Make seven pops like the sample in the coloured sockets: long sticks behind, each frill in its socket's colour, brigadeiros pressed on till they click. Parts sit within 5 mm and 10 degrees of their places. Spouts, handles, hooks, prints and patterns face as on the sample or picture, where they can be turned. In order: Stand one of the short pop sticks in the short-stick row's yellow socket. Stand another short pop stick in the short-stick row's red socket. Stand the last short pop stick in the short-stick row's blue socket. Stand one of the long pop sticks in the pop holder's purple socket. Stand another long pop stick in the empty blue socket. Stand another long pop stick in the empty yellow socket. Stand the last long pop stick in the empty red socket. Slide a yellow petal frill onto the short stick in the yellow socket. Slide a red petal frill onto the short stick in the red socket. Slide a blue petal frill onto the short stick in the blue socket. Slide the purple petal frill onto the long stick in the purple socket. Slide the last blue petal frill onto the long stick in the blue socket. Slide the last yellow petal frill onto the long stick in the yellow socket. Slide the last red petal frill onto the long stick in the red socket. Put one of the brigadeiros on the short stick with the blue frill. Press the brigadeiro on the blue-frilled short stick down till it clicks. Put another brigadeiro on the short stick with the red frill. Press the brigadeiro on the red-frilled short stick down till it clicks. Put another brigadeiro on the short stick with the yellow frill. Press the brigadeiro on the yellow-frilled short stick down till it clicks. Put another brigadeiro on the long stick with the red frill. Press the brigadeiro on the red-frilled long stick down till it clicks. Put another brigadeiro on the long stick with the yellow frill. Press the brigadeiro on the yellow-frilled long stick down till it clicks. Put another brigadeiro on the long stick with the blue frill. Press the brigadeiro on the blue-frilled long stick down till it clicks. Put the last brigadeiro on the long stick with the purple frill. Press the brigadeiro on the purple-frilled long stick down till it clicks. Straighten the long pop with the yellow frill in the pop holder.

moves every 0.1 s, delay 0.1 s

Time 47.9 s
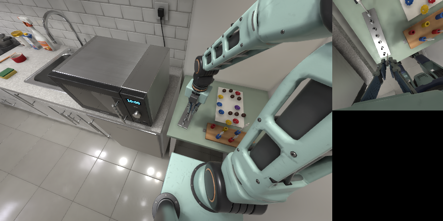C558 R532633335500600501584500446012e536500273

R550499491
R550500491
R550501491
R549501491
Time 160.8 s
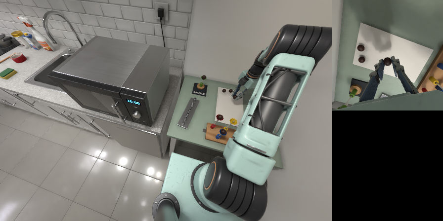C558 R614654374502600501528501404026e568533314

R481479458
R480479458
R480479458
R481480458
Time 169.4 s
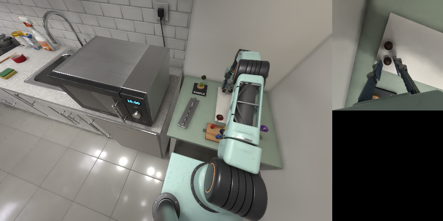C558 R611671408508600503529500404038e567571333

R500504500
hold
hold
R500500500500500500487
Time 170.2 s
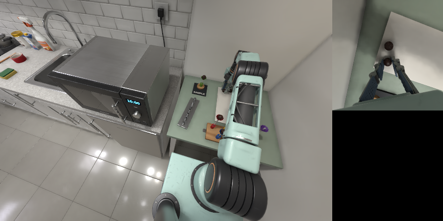C558 R611672408508600503529500404027e567572333

R500494500
R500487498500500500496
R499477492
R499468484
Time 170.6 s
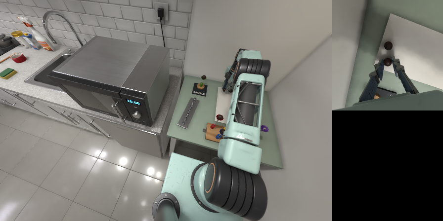C558 R611668407508600503529500404027e567570332

R499466472
R499470461
R499474455
R499477453
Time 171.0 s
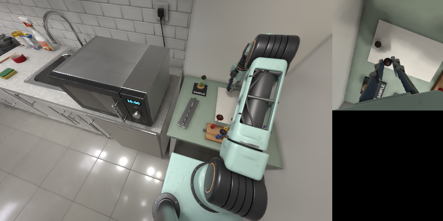C558 R610655394508600504529501404027e564548326

R498480452
R498482451
R499483450e498467469
R499484451
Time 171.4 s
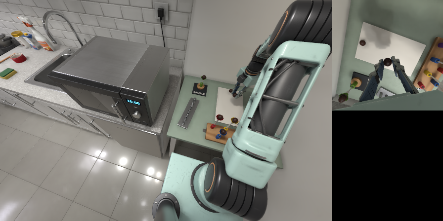C558 R609646372508600504529501404027e562528313

R499485451
R499485452
R498485451
R499485451
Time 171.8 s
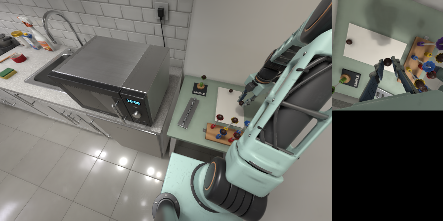C558 R609639351508600504529501404027e559515298

R499486451
R499486452
R499486455
R499488462
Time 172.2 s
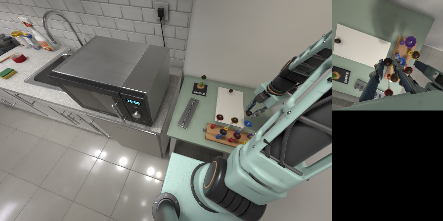C558 R608632329508600504529501404027e555506283

R499492473
R500495484
R500498493
hold
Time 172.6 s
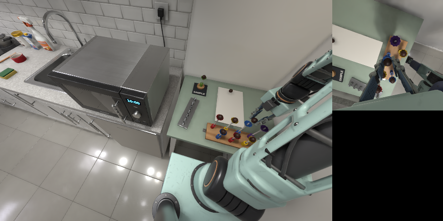C558 R608629319508600503529500404027e552502273

hold
hold
R499503501
R497506502
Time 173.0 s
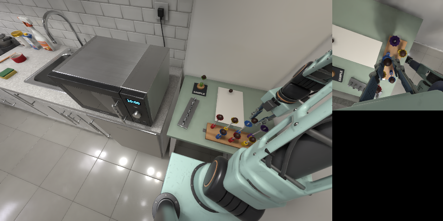C558 R608629319508600503529500404027e552502274

R496508502
R497509502
R498511501
R499512500
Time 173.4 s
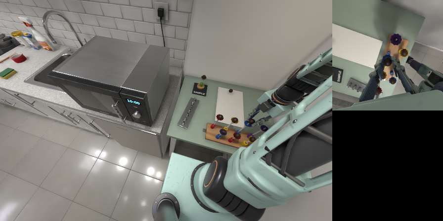C558 R606633320508600503528500404027e553503276

R500511498
R501508497
R501504496
R501502495500500500510
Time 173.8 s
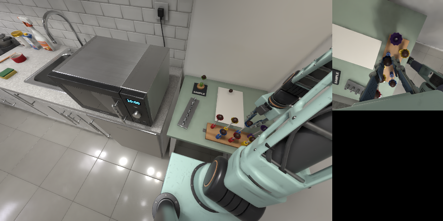C558 R606637318508600503529500404027e555504278

R500501497500500500508
R500500499
hold
R500499500
R500495500499500502500
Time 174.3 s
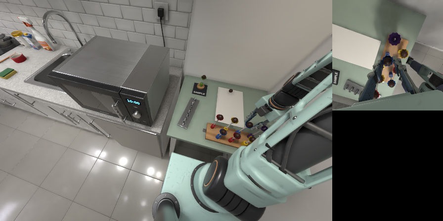C558 R606638318508600503529500404035e555504277

R500490501498500504500
R501488501498500505500
R501490501499500505500
R500495501
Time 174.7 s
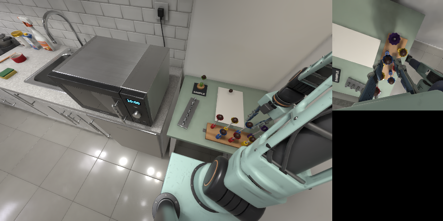C558 R606634318503600501529500404035e555504277

hold
R500500500
R500500500500500500475
hold
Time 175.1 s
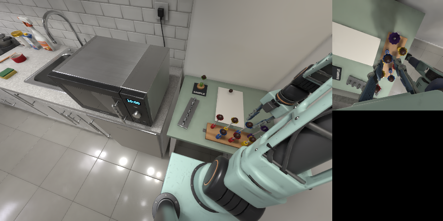C558 R606633318501600500529500404035e556504277

hold
hold
hold
hold
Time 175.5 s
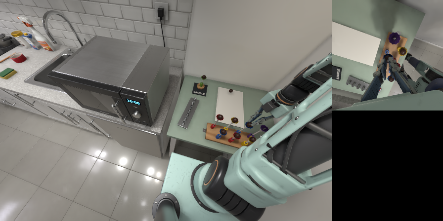C558 R606633318501600500529500404010e556504277

R500501500
R500504500
R500507499
R500508499
R499507499
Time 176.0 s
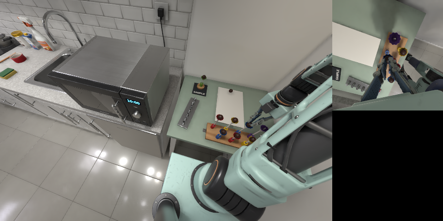C558 R607634318501600500529500404010e556504278

R498508499
hold
R499507500499500501497
R499507500499500501508
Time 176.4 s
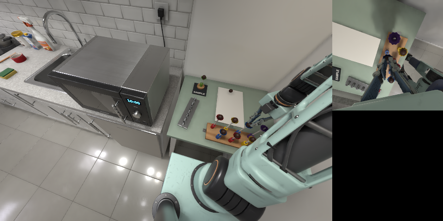C558 R607635318501600501529500404010e557504278

hold
hold
hold
hold
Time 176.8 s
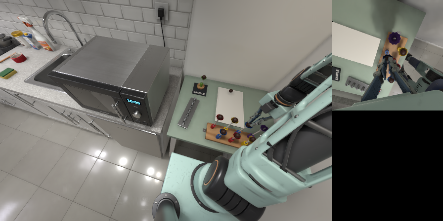C558 R607635318501600500529500404009e557504278

R500501500
R500493500
R501478503
R502467508500500499529
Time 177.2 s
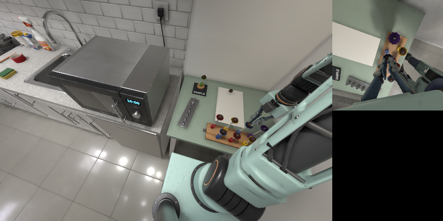C558 R606632318500600500529500404009e556504277

R504482525500499499500
R508505543500498500500
R510519552500496499500
R509522551501494498500
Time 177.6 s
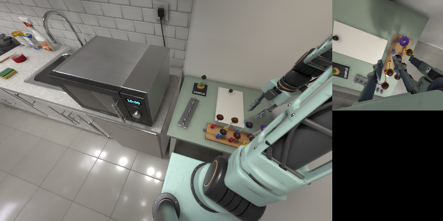C558 R609628331501600500530499405038e556505280

R508521549502493497500
R509522549503493497500
R509524550503493497500
R509524549502493497500
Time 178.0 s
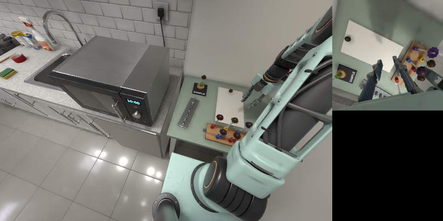C558 R613637353504600502540500408038e562515296

R509524549502493497500
R509524549502493498500
R509524549502493497500
R509524549503493497500
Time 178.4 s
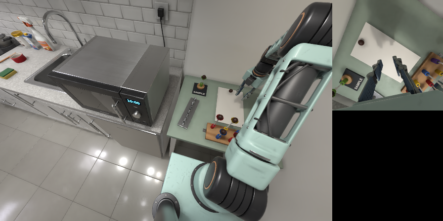C558 R617647375507600504549500413038e567529311

R509524549503493497500
R510523548502494497500
R508522546502495498500
R507520541502496498500
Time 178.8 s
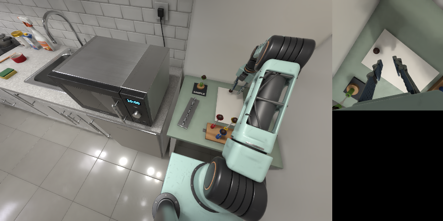C558 R621658396510599506557499418038e571548323

R506514529
R504508518
R502503508
R501501502
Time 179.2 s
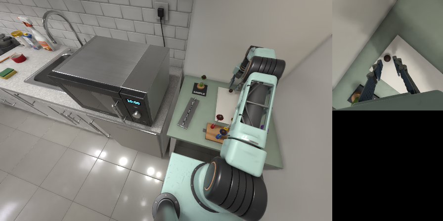C558 R623663407511599507559499420038e573566329

hold
hold
R501504501
R501509501501499500500
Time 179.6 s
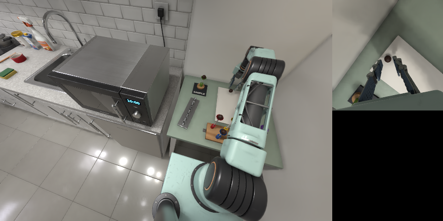C558 R623663407512599508559500420038e573567329

R501514500
R501515500
R500514501
R500511501
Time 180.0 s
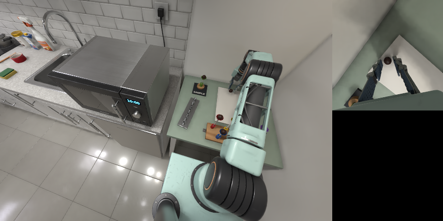C558 R624670407511599509560500420038e574571329

R500506500
R500503500
R500501500
hold
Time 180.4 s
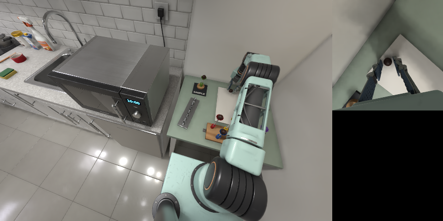C558 R624671407512599509560500420038e574572330

R500500500500500500487
hold
hold
hold
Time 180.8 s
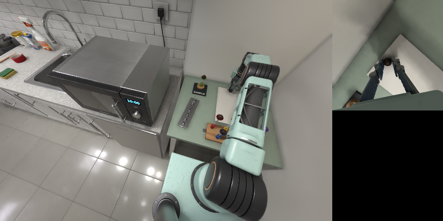C558 R624671407512599509560500420027e574572330

R500499500
R500494500500500500496
R500488497
R500482485
R501478472
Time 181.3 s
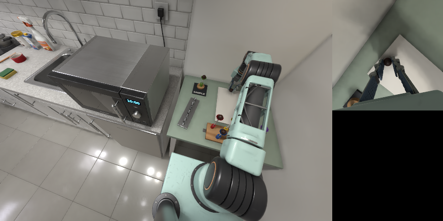C558 R624669407512599509560500420027e574569329

R501477460
R501478454
R501480452
R501480451
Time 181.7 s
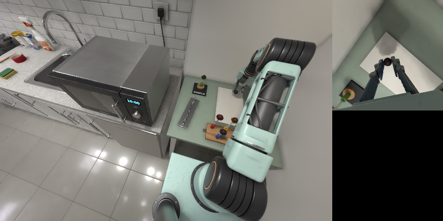C558 R624659391512599510560501420027e573547321

R501480451
R501481451
R501482451
R502482451
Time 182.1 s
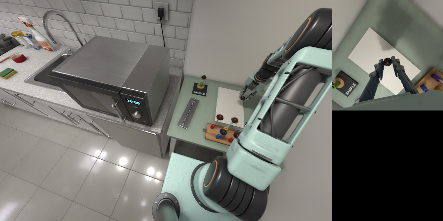C558 R625651370512599510560501420027e572529308

R502481451
R501481451
R501481452
R502482452
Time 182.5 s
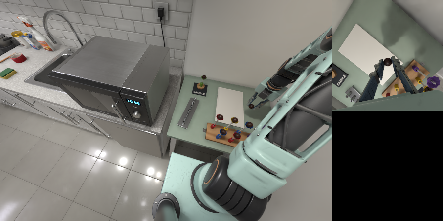C558 R625641346512599510560501420027e568514291

R502482452
R502482453
R502483456
R501485461
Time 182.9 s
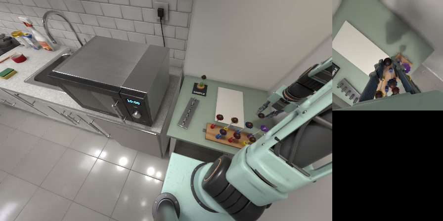C558 R626633324512599510560500420027e563506276

R501489473
R501493484
R500498493
R500500498
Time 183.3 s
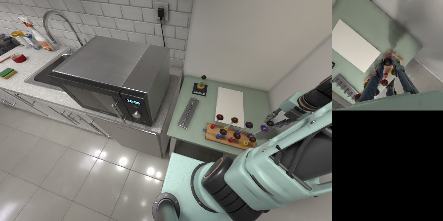C558 R626629314512599509560500420027e561504272

hold
hold
R499502498
R498505496
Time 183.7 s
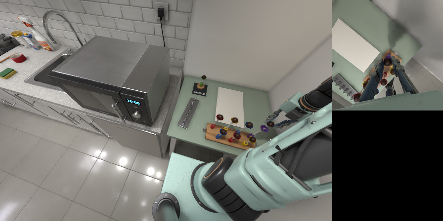C558 R626629314512599509560500420027e561504271

R498507496
R498508498
R499510499
R500512500
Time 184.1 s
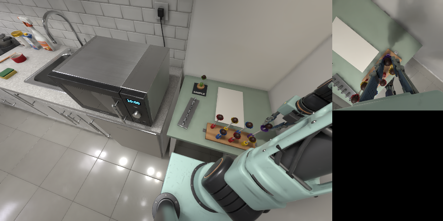C558 R625632312512599509560500420027e561504272

R500511500
R499508501
R498505501
R498503501500500500510
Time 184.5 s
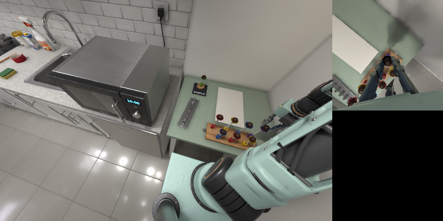C558 R625637313512599509560500420027e564505274

R499501501500500500508
hold
hold
R500499500
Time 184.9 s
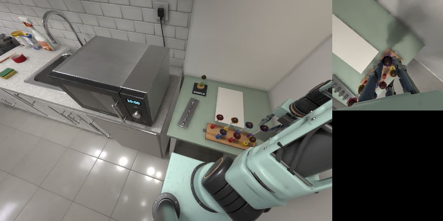C558 R624637313512599509560500420035e564506274

R500495500498500503500
R501490500496500506500
R501489500495500507500
R501491500494500507500
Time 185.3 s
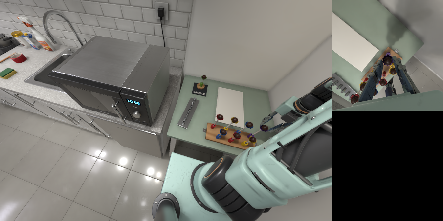C558 R625634313505600504560500420035e565506275

R500495500
hold
hold
R500500500500500500475
